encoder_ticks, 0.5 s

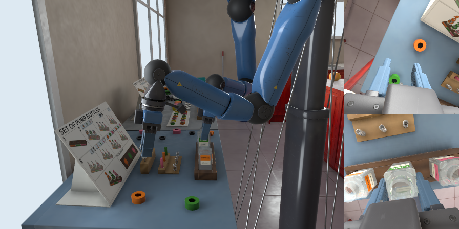R joints -41 -21 127 -10 -99 54, 291 -85 128, 20 -6 -98, -26 -96 0, 51. L joints 0 15 104 0 -107 0, 553 216 210, 21 0 -98, 0 -100 0, 40. Torso joints 831. Base. Camera 584 927 499, -15 -95 -26, -98 17 -5
1581,1807,3496,1929,919,2662,51,2049,2223,3232,2050,827,2049,40,831,0,0,2048

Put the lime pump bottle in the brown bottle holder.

1567,1805,3489,1931,925,2685,40,2049,2222,3232,2050,827,2049,40,831,0,0,2048
